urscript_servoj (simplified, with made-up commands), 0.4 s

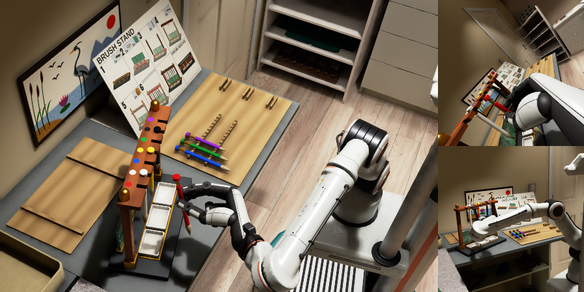R joints -70 28 76 -127 138 141, 515 424 1124, 98 -7 -19, -7 -100 -3, 5, tips 21 53 176, 34 80 178, 9 80 178, -14 61 80, -31 59 72. Torso joints 341. Base. Camera 295 1187 2159, 13 -67 -73, -96 -26 7
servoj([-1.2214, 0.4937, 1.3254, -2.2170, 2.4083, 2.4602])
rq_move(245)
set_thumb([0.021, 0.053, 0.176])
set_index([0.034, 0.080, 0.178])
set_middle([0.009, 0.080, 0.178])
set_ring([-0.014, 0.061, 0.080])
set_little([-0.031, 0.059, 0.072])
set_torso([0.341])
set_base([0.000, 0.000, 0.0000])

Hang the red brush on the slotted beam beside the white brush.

servoj([-1.1938, 0.7201, 1.0549, -2.4419, 2.4804, 2.3649])
rq_move(255)
set_thumb([0.025, 0.084, 0.164])
set_index([0.031, 0.064, 0.171])
set_middle([0.008, 0.066, 0.170])
set_ring([-0.014, 0.062, 0.079])
set_little([-0.030, 0.059, 0.072])
